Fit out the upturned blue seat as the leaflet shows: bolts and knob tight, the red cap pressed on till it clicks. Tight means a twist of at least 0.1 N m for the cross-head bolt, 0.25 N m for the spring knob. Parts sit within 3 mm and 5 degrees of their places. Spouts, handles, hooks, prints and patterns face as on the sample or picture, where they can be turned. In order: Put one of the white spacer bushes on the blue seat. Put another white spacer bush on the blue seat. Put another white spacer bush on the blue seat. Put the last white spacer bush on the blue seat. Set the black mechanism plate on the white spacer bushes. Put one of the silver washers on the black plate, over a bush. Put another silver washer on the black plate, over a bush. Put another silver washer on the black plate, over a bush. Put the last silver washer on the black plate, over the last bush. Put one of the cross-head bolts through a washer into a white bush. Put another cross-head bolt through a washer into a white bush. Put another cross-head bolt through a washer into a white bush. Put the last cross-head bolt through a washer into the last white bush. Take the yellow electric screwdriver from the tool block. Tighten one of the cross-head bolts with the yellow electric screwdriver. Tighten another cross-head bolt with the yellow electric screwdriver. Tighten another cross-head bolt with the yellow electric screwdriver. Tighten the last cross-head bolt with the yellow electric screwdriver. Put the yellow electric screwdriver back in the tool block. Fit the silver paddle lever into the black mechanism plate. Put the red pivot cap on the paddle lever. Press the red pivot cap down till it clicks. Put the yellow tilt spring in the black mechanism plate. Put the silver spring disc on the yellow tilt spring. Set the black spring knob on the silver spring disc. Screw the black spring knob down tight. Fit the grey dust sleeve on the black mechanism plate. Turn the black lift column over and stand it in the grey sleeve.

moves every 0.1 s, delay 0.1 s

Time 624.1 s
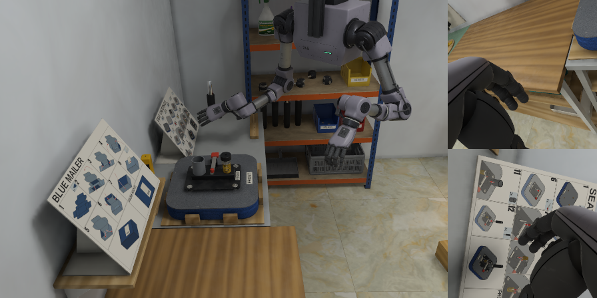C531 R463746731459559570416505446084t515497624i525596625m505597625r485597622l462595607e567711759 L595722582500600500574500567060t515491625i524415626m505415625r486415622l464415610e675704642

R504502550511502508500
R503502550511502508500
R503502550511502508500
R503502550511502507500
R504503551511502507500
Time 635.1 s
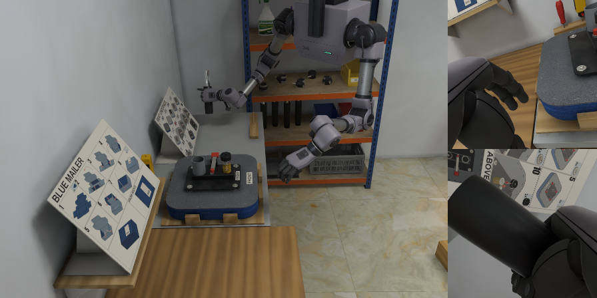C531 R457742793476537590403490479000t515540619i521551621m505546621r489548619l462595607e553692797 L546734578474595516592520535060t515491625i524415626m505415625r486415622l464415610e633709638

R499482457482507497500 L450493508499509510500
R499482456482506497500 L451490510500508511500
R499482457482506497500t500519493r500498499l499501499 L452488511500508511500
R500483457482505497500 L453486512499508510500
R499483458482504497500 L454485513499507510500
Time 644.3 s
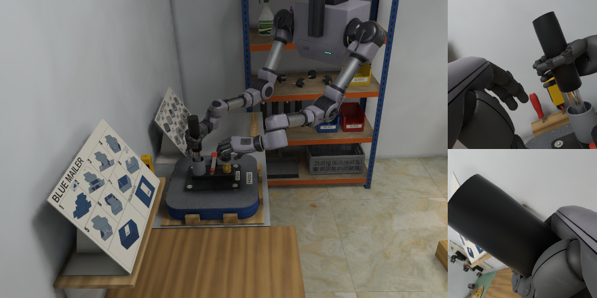C531 R456708610521500402402501479000t515540620i521552621m505546621r489549619l462594607e534699712 L489717596444578527582557504060t515491625i524415626m505415625r486415622l464415610e595694636

Ri500492497l498502499
Rl498504498
R498502498r500498499l497504498
R498507497l498503498
R499510498t502521491i499491497r500497498l500498501
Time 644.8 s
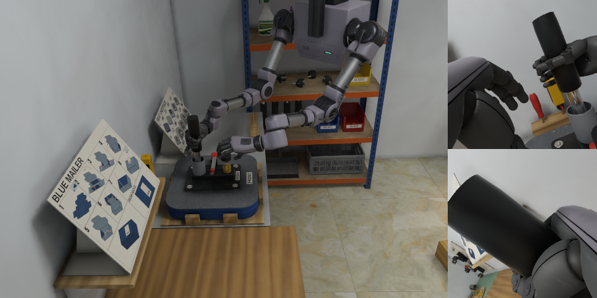C531 R456708609521499402402500479000t515540620i521552621m505546621r489549619l461600604e533699713 L489717596444578527582557504060t515491625i524415626m505415625r486415622l464415610e595694636

R501512501
R502514503i499490496r500498499l500497501
R502515504
R503513504i499489495r500500501l500497501
Rt501519492i499490496l499501500
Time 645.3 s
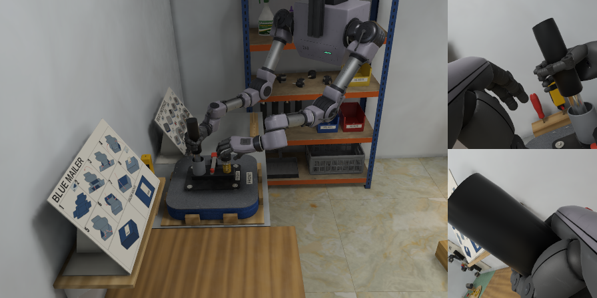C531 R455712609520501402402500480000t517541619i521552622m505546621r489548618l462593608e532698712 L489717595444578527582557504060t515491625i524415626m505415625r486415622l464415610e595694636

Rl498501499
Rt500519492r500498499l498502499
R503507503499499499500t500520491r500497498
R503508504l502491503
R503510505
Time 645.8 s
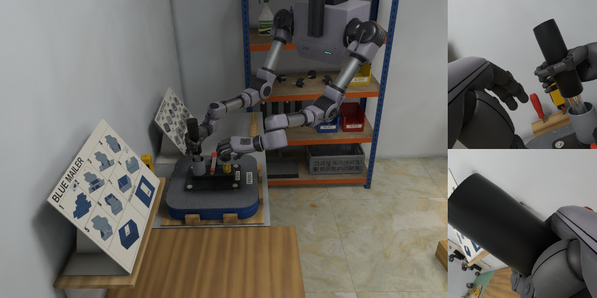C531 R456712609521501402402501479000t516541619i521552622m505546621r489548618l462594607e532698712 L489717595444578527582557504060t515491625i524415626m505415625r486415622l464415610e595694636

R503511505r500499500
R504511505t500519492r500500501l499501499
R504511505l498504499
R503512505r500499500l498503499
R503513504t500520491r500497499l500496501
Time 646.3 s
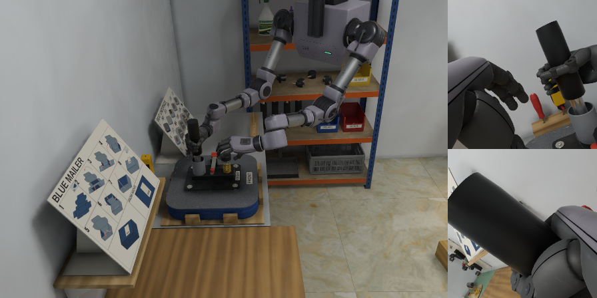C531 R456713609521501402402500479000t516540620i521552622m505546621r489549619l463588609e532699713 L489717595444578527582557504060t515491625i524415626m505415625r486415622l464415610e595694636

R503512504t500519492l499499500
R503511504
R502512504
R502512504t500520491l500496501
R503511504
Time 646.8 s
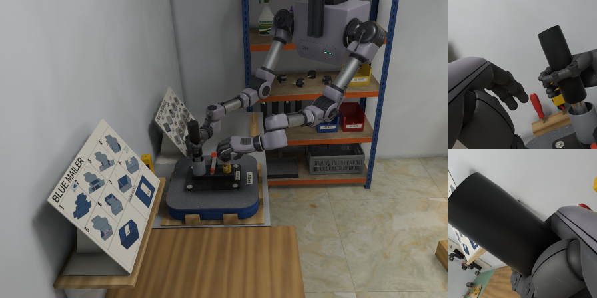C531 R456716610521501402402500479000t516540620i521552622m505546621r489548619l463588609e531698713 L489717595444578527582557504060t515491625i524415626m505415625r486415622l464415610e595694636

R503511504
R503512504t499519492l499502499
R503512504
R503514504
R501500501501500500500t503524488i499488495r500499500l500496501
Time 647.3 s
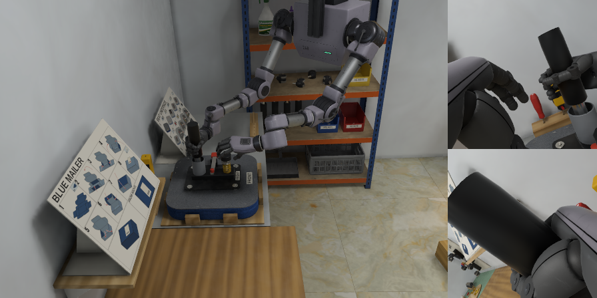C531 R456716609521501402402500479000t517540620i521552622m505546621r489548619l464587609e530698713 L489717595444578527582557504060t515491625i524415626m505415625r486415622l464415610e595694636

hold
hold
hold
hold
Rr500497499l499501500
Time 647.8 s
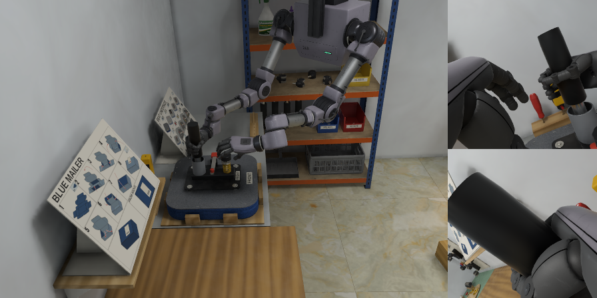C531 R456716609521501402402500479000t517541619i521552622m505546621r489549620l464583610e530698713 L489717596444578527582557504060t515491625i524415626m505415625r486415622l464415610e595694636

R500500501
R500500502
hold
hold
R499500501
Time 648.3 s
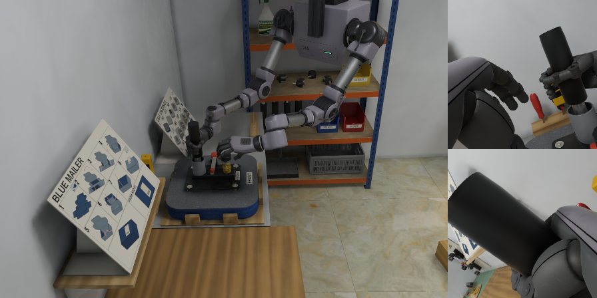C531 R456716610521501402402500479000t516541619i521552622m505546621r489549620l464584610e531698713 L489717596444578527582557504060t515491625i524415626m505415625r486415622l464415610e595694636

hold
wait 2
R500499500
hold
hold
Rt504522489r500496498l499500500
